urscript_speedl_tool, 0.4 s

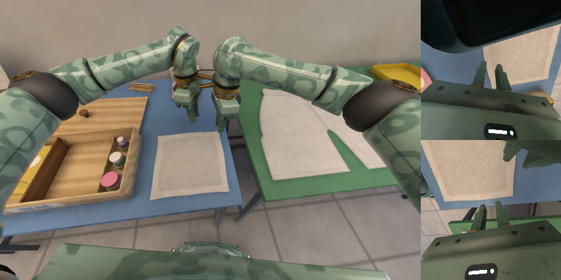R 31 372 330, -8 99 -8, -22 6 97, 21. L -56 370 372, 7 99 -8, -29 -5 -96, 21. Base. Head 4 54. Camera 486, 0 81 59, 100 0 0

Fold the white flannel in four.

speedl(in_tool([0.115, -0.081, 0.018, 0.00, -0.07, -0.66]), a=5) # right
rq_move(199) # right
speedl(in_tool([-0.059, 0.027, 0.000, 0.02, -0.07, 0.55]), a=5) # left
rq_move(198) # left
set_base([0.000, 0.000, 0.000])
set_head([0.00, 0.00])
